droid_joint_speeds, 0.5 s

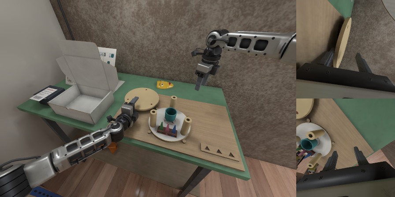R joints 107 50 -113 71 -76 84 -13, 527 -371 175, 0 0 -100, 51 -86 0, 52. L joints 45 18 -77 82 -37 -33 1, 579 -50 62, 86 -49 -17, 15 -8 99, 65. Torso joints 400. Base. Camera 123 -18 483, 75 -16 -64, -21 -98 0

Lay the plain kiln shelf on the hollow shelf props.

[-0.08, 0.07, 0.01, -0.39, -0.01, 0.03, -0.45, 0.53, 0.01, -0.01, 0.00, -0.02, 0.00, 0.01, 0.00, 0.41, 0.000, 0.000, 0.000, 0.000]
